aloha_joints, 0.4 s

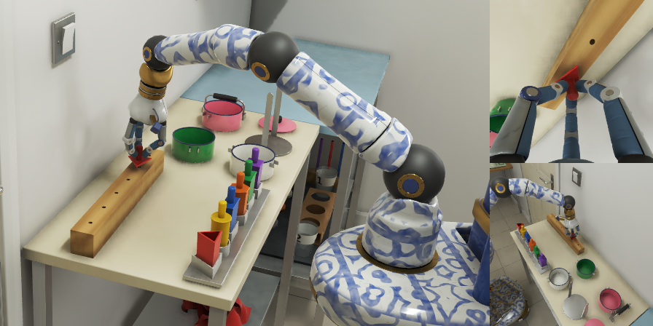R joints 26 56 -31 62 30 60 -35, 549 -416 101, 13 -11 -99, 93 -33 16, 11, tips 0 -13 147, 12 8 147, -11 6 147. Torso joints 509. Base. Camera 612 1194 885, -17 -88 -44, -98 14 10
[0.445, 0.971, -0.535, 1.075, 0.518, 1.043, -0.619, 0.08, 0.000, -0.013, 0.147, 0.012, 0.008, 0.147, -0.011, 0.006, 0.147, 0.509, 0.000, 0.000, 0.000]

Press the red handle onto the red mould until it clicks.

[0.325, 0.764, -0.595, 1.260, 0.476, 1.074, -0.628, 0.00, 0.000, 0.000, 0.141, -0.003, -0.003, 0.138, 0.003, -0.001, 0.138, 0.509, 0.000, 0.000, 0.000]
